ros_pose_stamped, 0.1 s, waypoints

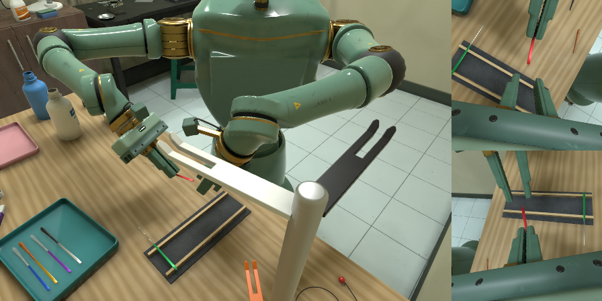R 546 -194 97, 28 65 -71, 92 -40 1, 3. L 576 -115 92, -18 -41 -89, -92 40 0, 25. Camera 984 -58 534, -76 -3 -65, -4 100 0
right_pose: {position: {x: 0.5458, y: -0.1942, z: 0.0968}, orientation: {x: -0.772, y: -0.509, z: -0.321, w: 0.207}}
right_gripper: {position: 0.0026}
left_pose: {position: {x: 0.5759, y: -0.1151, z: 0.0924}, orientation: {x: 0.534, y: -0.813, z: 0.126, w: 0.195}}
left_gripper: {position: 0.0245}

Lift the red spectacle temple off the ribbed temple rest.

right_pose: {position: {x: 0.5437, y: -0.1952, z: 0.0976}, orientation: {x: -0.771, y: -0.511, z: -0.318, w: 0.209}}
right_gripper: {position: 0.0000}
left_pose: {position: {x: 0.5758, y: -0.1148, z: 0.0921}, orientation: {x: 0.534, y: -0.813, z: 0.125, w: 0.195}}
